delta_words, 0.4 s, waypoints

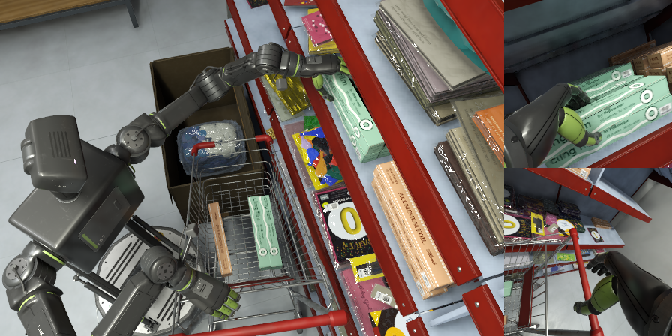R -105 1113 228, 8 99 7, 89 -4 -46, 73, tips 15 3 124, 21 90 125, 4 91 125, -13 91 121, -28 93 108. L 228 969 741, 62 74 -24, -78 60 -16, 66, tips 15 -6 124, 21 -87 125, 4 -87 125, -12 -89 121, -27 -90 109. Camera 2256, -2 89 46, 100 2 0

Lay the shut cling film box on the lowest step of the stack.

R right 1 open 1t500500500m500500500l500500500 L left 16 up 22 near 5 tipaway 0 open 1t500500500i500500500m500500500r499498501l500500500
